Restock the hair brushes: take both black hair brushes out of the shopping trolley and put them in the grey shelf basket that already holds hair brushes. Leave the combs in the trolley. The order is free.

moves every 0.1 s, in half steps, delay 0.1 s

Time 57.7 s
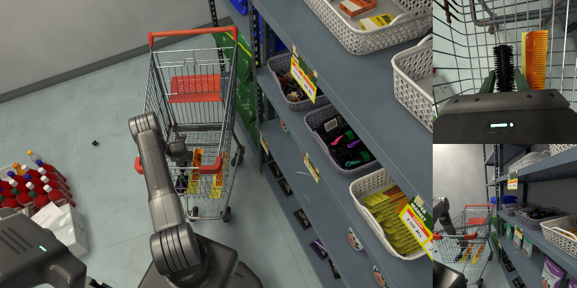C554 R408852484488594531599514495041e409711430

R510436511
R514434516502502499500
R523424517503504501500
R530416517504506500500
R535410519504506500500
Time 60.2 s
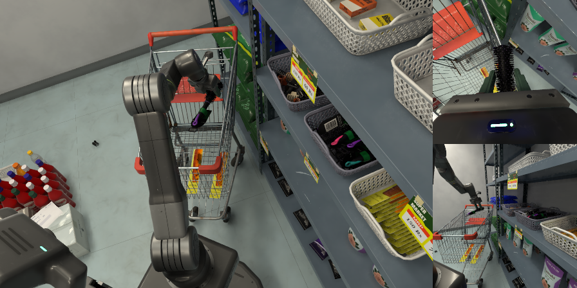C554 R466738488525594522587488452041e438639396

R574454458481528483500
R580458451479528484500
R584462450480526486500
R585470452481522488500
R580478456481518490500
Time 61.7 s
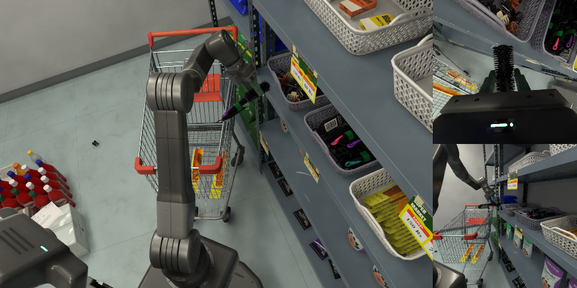C554 R509722467548585477559450437041e453642398

R575488477484500487500
R581488477482498485500
R582492480481498483500
R582494485483498483500
R586496490483496483500
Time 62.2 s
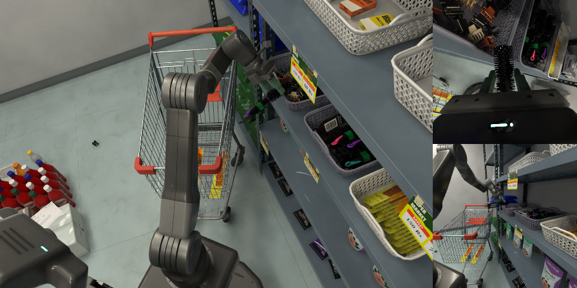C554 R529720462558574466552434446041e460646402

R591500492484496485500
R590502495486496486500
R586502496488496485500
R580500498491498486500
R577500500492498490500
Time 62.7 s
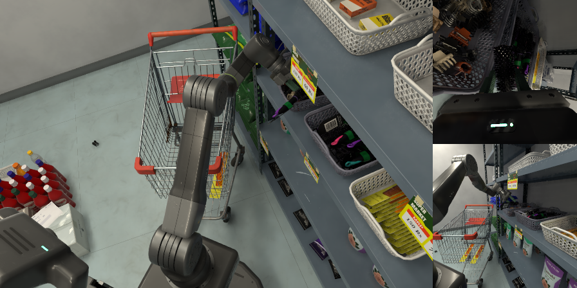C554 R553720461568561459544421457041e471657408

R574498498495498491500
R573498496497498492500
R573496496500500496500
R573496495503502497500
R572496493505502496500
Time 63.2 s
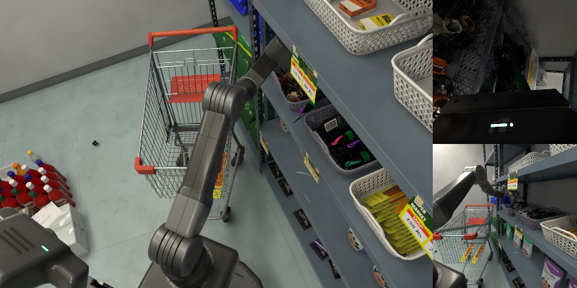C554 R576720461571555457539418459041e485670411

R575496489505504496500
R574498481507508495500
R572504476511510496500
R563506468514514497500
R552510462514516497500
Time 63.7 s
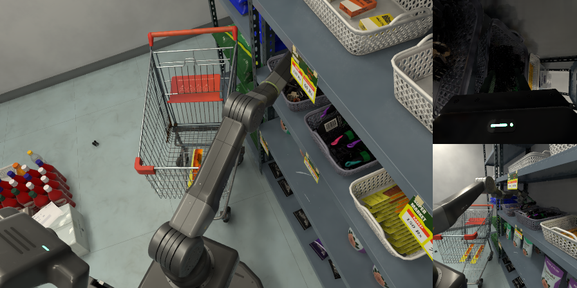C554 R594720457570557456534420451041e495682412

R538516458514518497500
R527516458515520499500
R518514463513518500500
R512510470510514498500
R506506476508512499500
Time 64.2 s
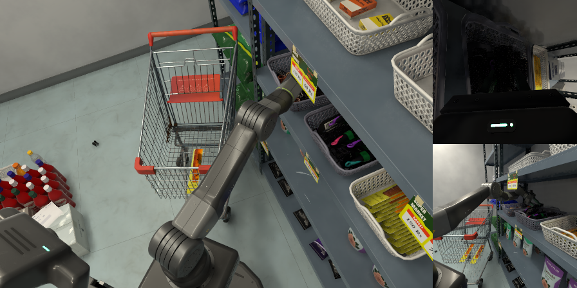C554 R604725447563562452523427436041e503690409

R503504480506510500519
hold
hold
hold
hold
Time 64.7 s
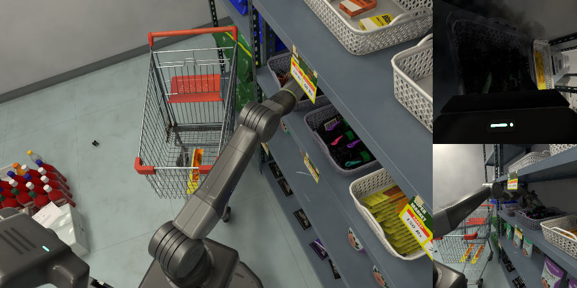C554 R605726444560563451520429432060e505690408

hold
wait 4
R495498498
hold
R495498498
hold
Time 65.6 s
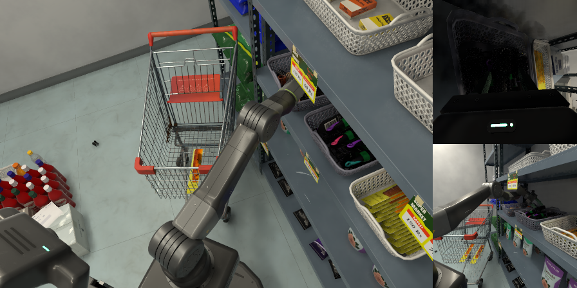C554 R604726444560563451520429432060e505689408

hold
R489482506495496498500
R483470517488492496500
R477470523486488497500
R475482526485486499500
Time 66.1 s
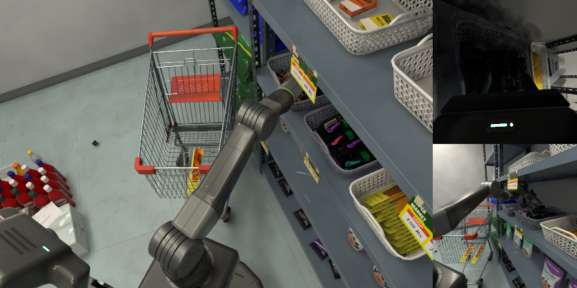C554 R603723446563560451521426436060e503688409

R469484526486484503500
R463488526485484506500
R451486524486486503500
R439492525488486502500
R429492522491486503500
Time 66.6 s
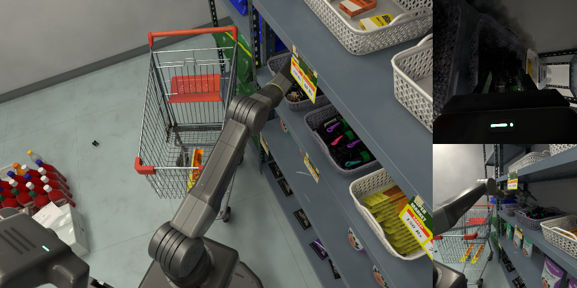C554 R592719454569554452531418452060e494679411

R424494519491488505500
R423496516493492505500
R424498513496492501500
R425498511498494501500
R427498510499496503500
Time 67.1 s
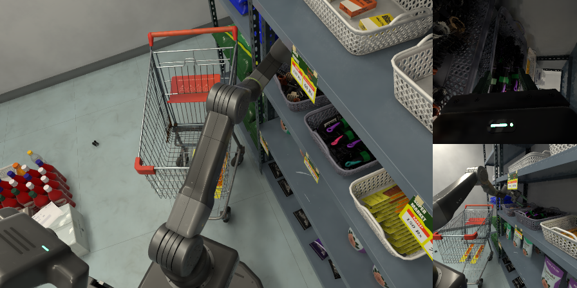C554 R574719459572553455537416460060e483668410

R429500509501496504500
R429500509504498505500
R426500508505498509500
R426500508506498511500
R428500507506500511500
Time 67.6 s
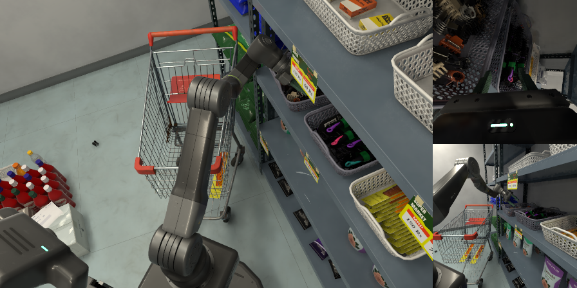C554 R554719462571557459542418460060e472658409

R428502507509500512500
R426502506509500514500
R419502506511500513500
R410504510512502515500
R401504509513502519511
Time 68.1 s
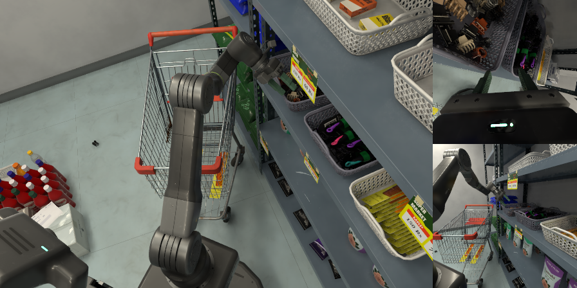C554 R534720464565567465551427454060e462651405

R396506508514500520500
R396504506516500520525
R400504507516502520500
R408504506513502519525
R420504504511500517500
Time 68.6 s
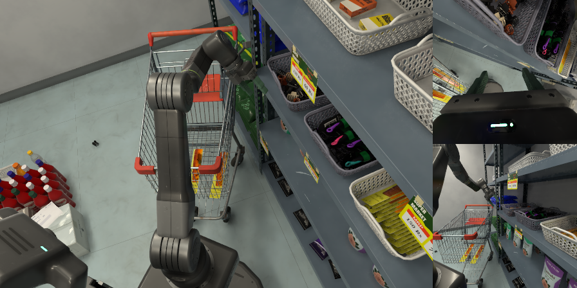C554 R506721467552581474562443445085e451642399

R430502502510500516500
R443502502509502512500
R456500501508502510500
R474498499
hold
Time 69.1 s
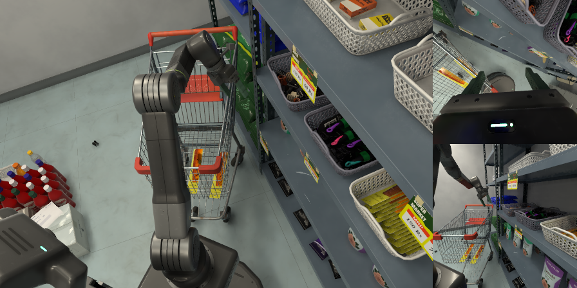C554 R488722468541589481567456440090e445638395

R501500497
hold
hold
hold
R503498497
R506498498
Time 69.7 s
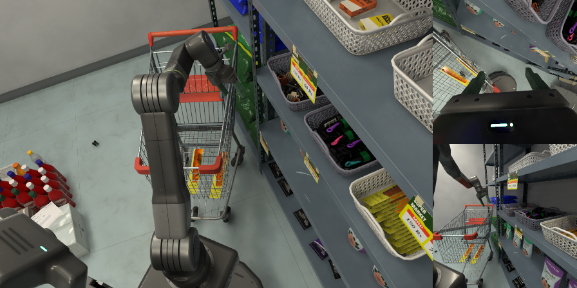C554 R487722468540590482568457440090e444638395

hold
hold
hold
hold
hold
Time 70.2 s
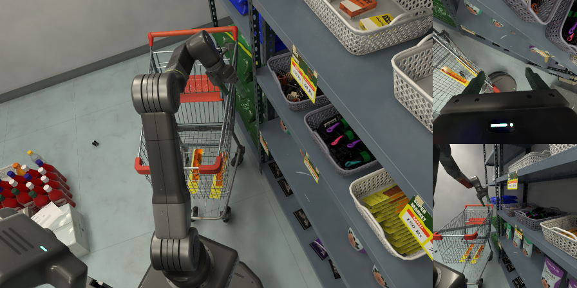C554 R488722468540590482568457440090e444638395

hold
hold
hold
hold
hold
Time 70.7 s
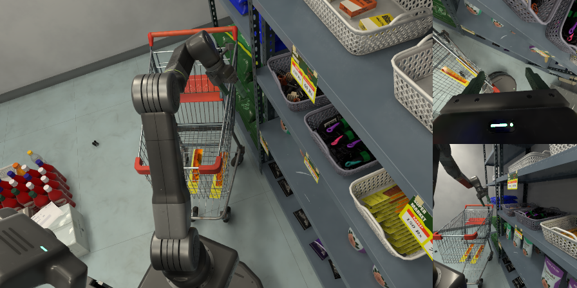C554 R488722468540590482568457440090e444638395

done
